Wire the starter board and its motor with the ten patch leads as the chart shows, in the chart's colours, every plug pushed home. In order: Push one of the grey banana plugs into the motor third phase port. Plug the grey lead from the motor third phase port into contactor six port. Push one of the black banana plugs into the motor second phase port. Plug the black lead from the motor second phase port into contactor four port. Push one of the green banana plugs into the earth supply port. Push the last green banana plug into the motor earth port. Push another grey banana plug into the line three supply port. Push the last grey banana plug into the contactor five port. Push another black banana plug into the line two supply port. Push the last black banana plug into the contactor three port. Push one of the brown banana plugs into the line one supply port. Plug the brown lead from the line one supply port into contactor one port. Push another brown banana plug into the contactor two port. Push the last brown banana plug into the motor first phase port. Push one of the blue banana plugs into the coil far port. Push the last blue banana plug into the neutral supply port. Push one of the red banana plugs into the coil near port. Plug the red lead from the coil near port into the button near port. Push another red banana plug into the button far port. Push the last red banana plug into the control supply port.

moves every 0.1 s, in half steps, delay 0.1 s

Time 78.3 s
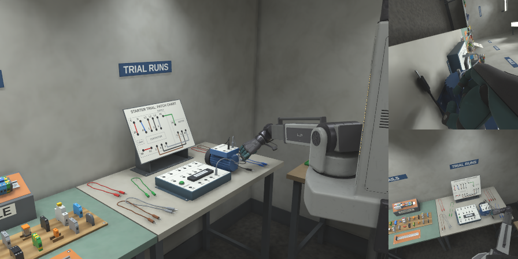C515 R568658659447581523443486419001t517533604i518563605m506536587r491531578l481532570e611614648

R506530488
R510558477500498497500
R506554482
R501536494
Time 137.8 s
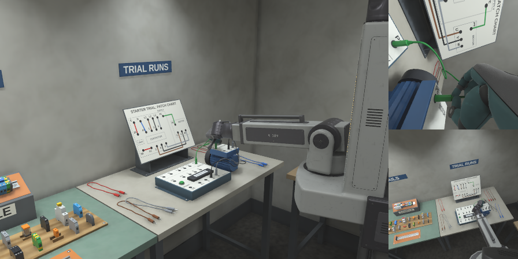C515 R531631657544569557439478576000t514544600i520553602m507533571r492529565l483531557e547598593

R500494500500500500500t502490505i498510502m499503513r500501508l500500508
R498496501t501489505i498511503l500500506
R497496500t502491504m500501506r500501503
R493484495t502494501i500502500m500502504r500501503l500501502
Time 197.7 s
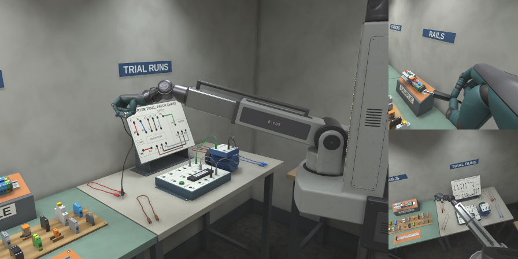C515 R421571561448578466415455528000t516540604i521551602m507533576r492530568l482531561e494553566

hold
hold
hold
hold
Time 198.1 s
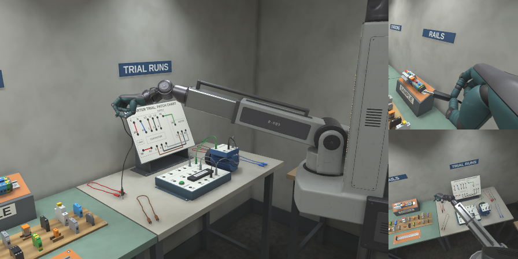C515 R421571561448578466415455528000t516540604i521551602m507533577r492530568l482531561e494553566

hold
hold
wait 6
R511488514
R524480530503502497500
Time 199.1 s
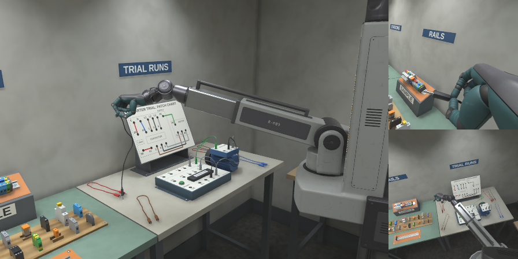C515 R421571561448578466415455528000t516540604i521551603m507533577r492530568l482531561e494553566

R542498549508508494500
R555528561514512486500
R561548569521520478500t502503498
R563558575527526473500t502504498i500496497m500500499r500500498l501500500
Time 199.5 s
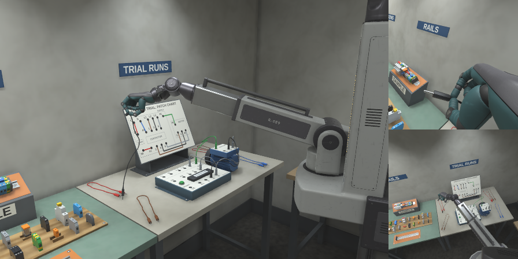C515 R431573572451584476414459531000t516540604i521551602m507533577r492530568l482531561e501551570

R563564572532528469500m500499497r500500497l501500499
R563566572533530468500t502506497i500495496m500499496r500500496l501500498
R561566572533530468500m500499496r500500496l501500497
R561568572533530468500t502507496i500494495m500500496r500500496
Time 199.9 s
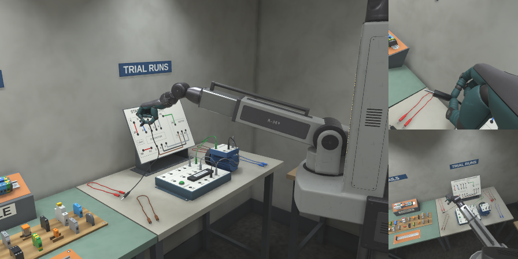C515 R445587588468595504414469541000t517540604i522551602m507533574r492530566l482531559e509554570

R561568572533530468500t501505497i499496497m500500498
R562568573533530468500t501505497
R560568575532530469500t501506497i499495497
R559572573532530466500t502506496
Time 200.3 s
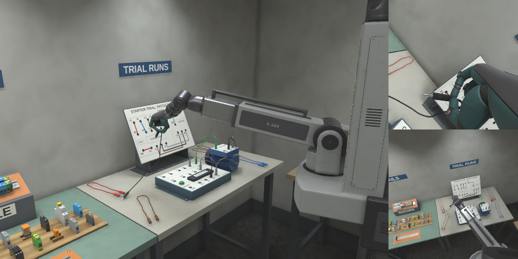C515 R460602605494595531419477553000t516541604i522551602m507533571r492529564l483531557e511563569

R559572573532530466500m500500499
R559572573533530468500t503504498i501496497m500500501r499500500l501500501
R559572573533530468500m500500503r499500501l501500503
R559574573532530469500m500500504r499500502l501500504
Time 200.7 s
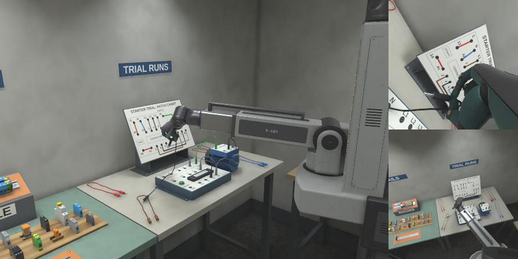C515 R474617621523584550427481566000t516540604i522550602m507533571r492529564l483531558e509578571

R555576571530528470500i498497498m500501504r500500502
R553576568529526472500t502505497m500500502
R545572559521520478500i499496497m500500499r500500498l501501500
R538568547514514486500t503506497i501494496m500500497r500500497l501501499
